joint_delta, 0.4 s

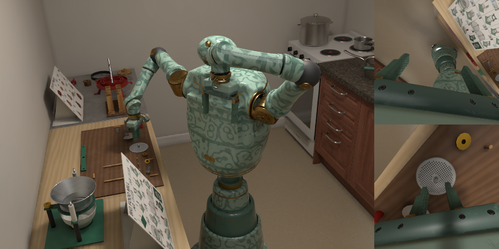R joints 70 121 -114 119 -116 52 -128, 118 -549 76, 0 0 -100, 91 42 0, 35. L joints 163 43 -120 102 -87 125 -173, 356 233 545, 7 0 -100, 0 -100 0, 110. Torso joints 386. Base. Camera 1316 1010 1168, -63 -62 -47, -67 74 -6

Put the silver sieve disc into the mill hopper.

R505496492496497497518500 L500500500500500500501500 B500500500
